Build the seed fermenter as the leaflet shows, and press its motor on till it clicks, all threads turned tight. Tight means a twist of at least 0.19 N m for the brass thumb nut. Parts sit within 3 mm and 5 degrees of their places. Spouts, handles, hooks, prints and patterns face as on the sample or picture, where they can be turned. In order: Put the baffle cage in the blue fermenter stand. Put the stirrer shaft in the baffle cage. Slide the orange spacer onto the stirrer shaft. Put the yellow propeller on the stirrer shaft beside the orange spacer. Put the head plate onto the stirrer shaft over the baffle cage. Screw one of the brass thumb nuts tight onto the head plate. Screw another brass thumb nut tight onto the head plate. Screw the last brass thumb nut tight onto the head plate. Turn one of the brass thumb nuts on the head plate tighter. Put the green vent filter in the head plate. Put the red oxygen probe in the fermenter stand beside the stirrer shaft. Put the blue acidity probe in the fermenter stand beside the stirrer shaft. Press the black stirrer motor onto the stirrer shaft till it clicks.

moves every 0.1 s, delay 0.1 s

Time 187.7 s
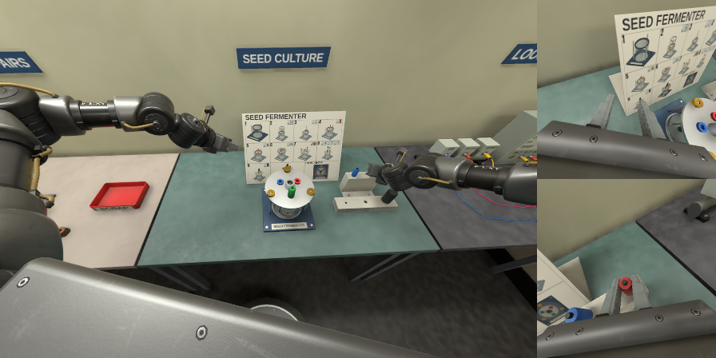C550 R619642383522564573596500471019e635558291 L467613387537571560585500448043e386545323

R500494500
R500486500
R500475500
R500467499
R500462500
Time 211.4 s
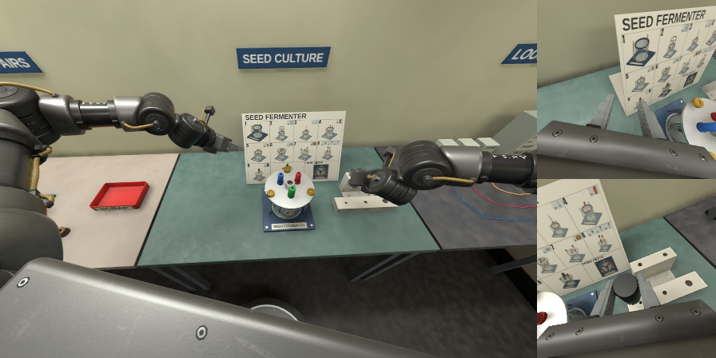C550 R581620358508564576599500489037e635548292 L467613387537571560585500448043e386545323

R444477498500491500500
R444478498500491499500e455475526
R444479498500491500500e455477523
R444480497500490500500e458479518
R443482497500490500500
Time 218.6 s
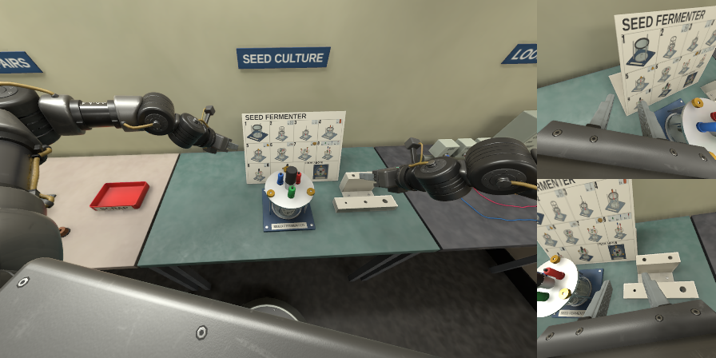C550 R588613350484571569597500523052e652549270 L467613387537571560585500448043e386545323

hold
hold
hold
hold
hold
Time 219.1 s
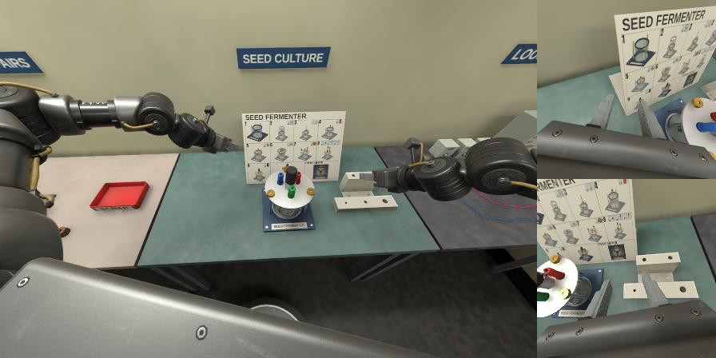C550 R588613350484571569597500523052e652549270 L467613387537571560585500448043e386545323

done
